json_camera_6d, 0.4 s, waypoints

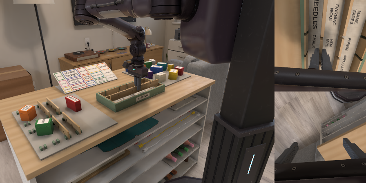R 554 -185 1133, 0 91 41, -95 13 -28, 110. L 2 -22 1028, 0 91 41, -68 -30 67, 5. Base. Camera 467, 0 -91 -41
{"right": {"position": [0.554, -0.185, 1.133], "rotation": [0.308, 0.386, -0.870, -0.952, 0.129, -0.279], "gripper": 0.110}, "left": {"position": [0.002, -0.022, 1.028], "rotation": [-0.737, 0.274, -0.618, -0.676, -0.301, 0.672], "gripper": 0.005}, "base": [0.000, 0.000, 0.000]}

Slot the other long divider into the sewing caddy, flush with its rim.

{"right": {"position": [0.553, -0.185, 1.133], "rotation": [0.308, 0.387, -0.869, -0.951, 0.129, -0.279], "gripper": 0.110}, "left": {"position": [0.002, -0.013, 1.032], "rotation": [-0.736, 0.277, -0.618, -0.677, -0.300, 0.672], "gripper": 0.000}, "base": [0.000, 0.000, 0.000]}
